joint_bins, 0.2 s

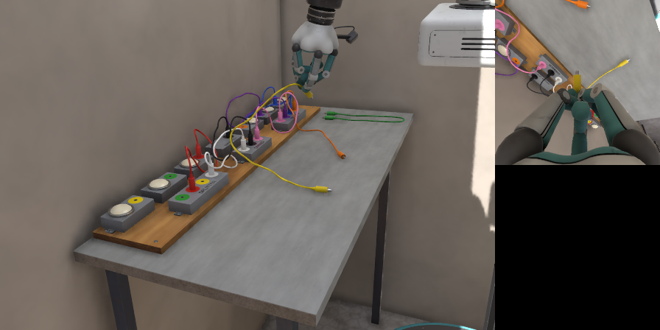R joints -8 14 144 -25 10 -53, 426 33 217, 23 -4 -97, 9 100 -2, 19, tips 0 21 113, -5 6 129, 5 8 145, 15 -16 87, -9 -2 145. Torso joints 884. Base. Camera 79 1074 473, 41 -83 -38, -91 -42 -5

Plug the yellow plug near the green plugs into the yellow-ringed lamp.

118 126 130 168 116 112 30 128 128 128 128 128 128 128 128 128 128 128 128 128 128 128 128 128 128 128
